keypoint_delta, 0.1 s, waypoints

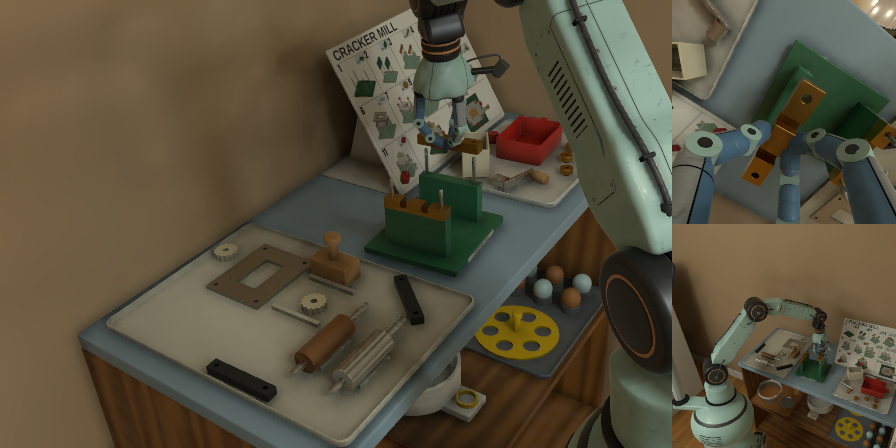R 136 549 1154, 6 100 8, -54 10 -83, 13, tips 0 -21 147, 6 10 143, -6 10 143. Base. Camera 713, -5 52 86, 100 9 0

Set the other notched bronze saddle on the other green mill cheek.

R497510500496502490510500511t500522489i488487489m512487489 B499500500
